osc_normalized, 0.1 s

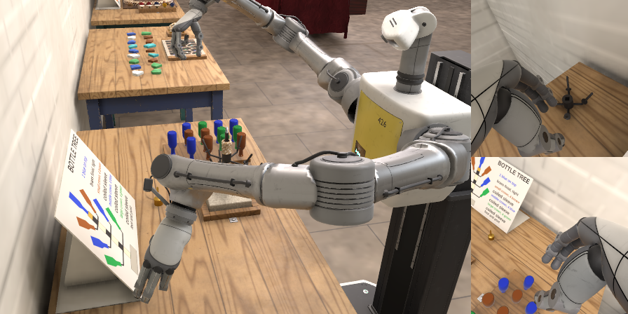R 528 -560 1130, -12 25 -96, 96 26 -6, 41, tips 14 22 134, 26 79 136, 7 79 135, -11 44 71. L 745 246 891, 32 -11 -94, -32 -95 0, 40, tips 14 -22 134, 25 -79 136, 7 -79 136, -10 -44 71. Base. Camera 738 971 1577, -21 -85 -48, -97 23 1

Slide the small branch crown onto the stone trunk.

[0.000, 0.000, 0.000, 0.000, 0.000, 0.000, 0.21, 0.000, 0.000, 0.000, 0.000, 0.000, 0.000, 0.000, 0.000, 0.000, 0.000, 0.000, 0.000, 0.055, 0.096, -0.024, -0.012, -0.005, 0.114, 0.21, 0.000, 0.000, 0.000, 0.000, 0.000, 0.000, 0.000, 0.000, 0.000, 0.000, 0.000, 0.000, 0.000, 0.000, 0.000]
